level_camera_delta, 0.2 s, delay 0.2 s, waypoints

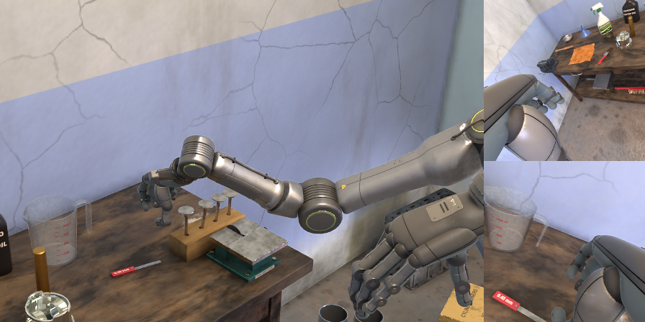R -184 924 1486, -16 99 -5, -56 -5 83, 31, tips 19 21 132, 19 87 130, 7 51 89, -12 47 79, -25 46 71. L 241 567 744, 0 100 0, 100 0 2, 114, tips 18 13 147, 25 -124 148, 5 -124 149, -15 -125 145, -33 -123 122. Camera 1057, 2 46 89, 100 -4 0

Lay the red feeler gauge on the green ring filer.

R450573461493506502484t502512496i502491500m500500500r500500501l500500500 L500500501
